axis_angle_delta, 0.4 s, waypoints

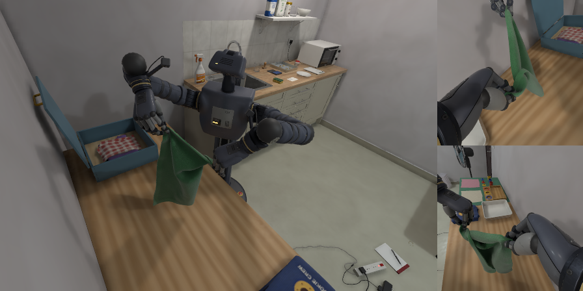R 607 -82 1295, -14 43 -89, 96 30 0, 0, tips 14 43 124, 22 52 126, 3 50 125, -13 47 121, -27 49 110. L 593 115 1186, -19 -16 -97, -52 85 -4, 0, tips 16 -44 123, 22 -54 127, 3 -45 125, -13 -47 122, -28 -49 109. Base. Camera 1109 212 1690, -77 -17 -62, -28 96 9

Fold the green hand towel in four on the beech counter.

right position: -0.5 0.9 0.9; rotation: -0.57 -0.29 -0.77 1.7; gripper: 0.0; thumb: 0.7 4.2 -2.6; index: -0.4 -2.7 -1.4; middle: 0.2 -1.1 -0.7; ring: 0.0 0.1 0.0; little: 0.0 0.1 0.0
left position: 0.1 -1.5 -3.1; rotation: -0.40 0.84 0.36 10.3; thumb: 0.6 -3.9 -2.5; index: -0.4 3.0 -1.5; middle: 0.2 1.0 -0.8; ring: 0.0 0.0 0.0; little: 0.0 0.0 0.0
base: 0.0 0.0 0.0
